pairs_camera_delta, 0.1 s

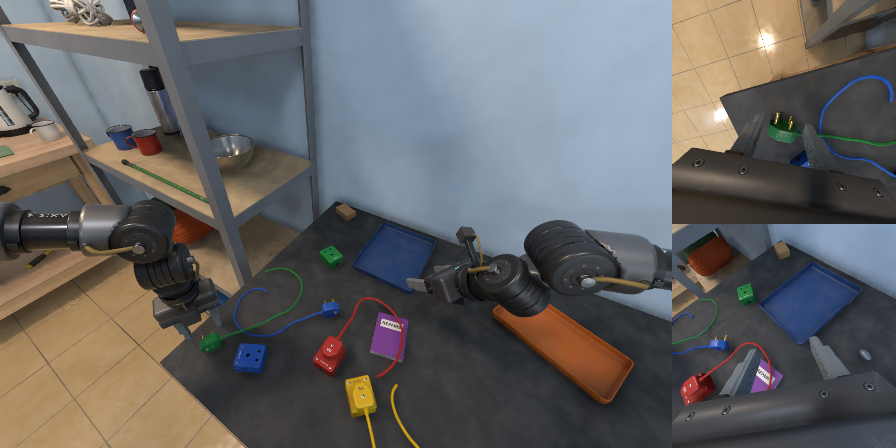R 203 119 604, -32 12 94, 90 -28 34, 70. L -305 234 612, 0 77 64, 87 -32 38, 54. Base. Camera 1430, 0 -77 -64

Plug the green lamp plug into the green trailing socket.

R: position x=+0 y=+0 z=+0 | L: position x=-2 y=+24 z=+19 rotation rx=+0.0 ry=-0.8 rz=-0.6 | base forward=+0 left=+0 turn_left=+0.0
